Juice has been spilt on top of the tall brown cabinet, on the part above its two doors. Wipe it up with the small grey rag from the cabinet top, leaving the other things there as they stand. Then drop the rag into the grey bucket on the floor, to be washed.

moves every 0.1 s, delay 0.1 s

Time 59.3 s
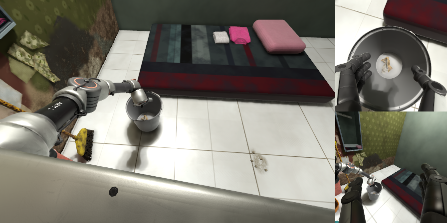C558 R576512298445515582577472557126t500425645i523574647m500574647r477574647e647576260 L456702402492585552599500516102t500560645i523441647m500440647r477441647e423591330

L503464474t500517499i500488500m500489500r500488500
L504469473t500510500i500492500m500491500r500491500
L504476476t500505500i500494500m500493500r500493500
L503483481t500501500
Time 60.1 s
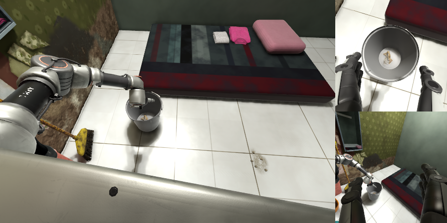C558 R576512298445515582577472557126t500425645i523574647m500574647r477574647e647576260 L457687389492585551599500516126t500576645i523426647m500426647r477426647e410577333

hold
hold
hold
hold
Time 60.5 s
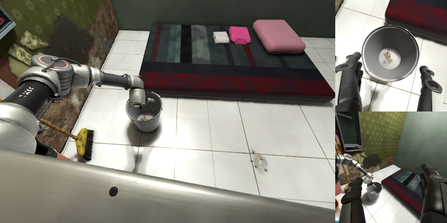C558 R576512298445515582577472557126t500425645i523574647m500574647r477574647e647576260 L457687389492585551599500516126t500576645i523426647m500426647r477426647e410577333

hold
hold
hold
hold
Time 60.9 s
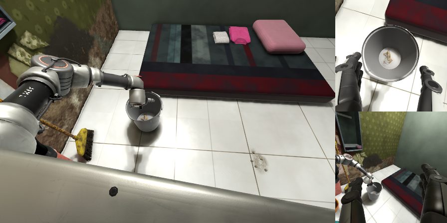C558 R576512298445515582577472557126t500425645i523574647m500574647r477574647e647576260 L457687389492585551599500516126t500576645i523426647m500426647r477426647e410577333

hold
hold
hold
hold
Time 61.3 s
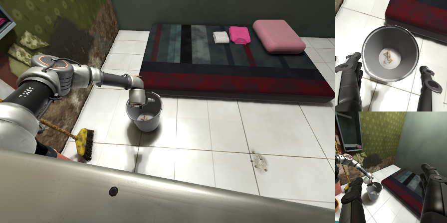C558 R576512298445515582577472557126t500425645i523574647m500574647r477574647e647576260 L457687389492585551599500516126t500576645i523426647m500426647r477426647e410577333

done
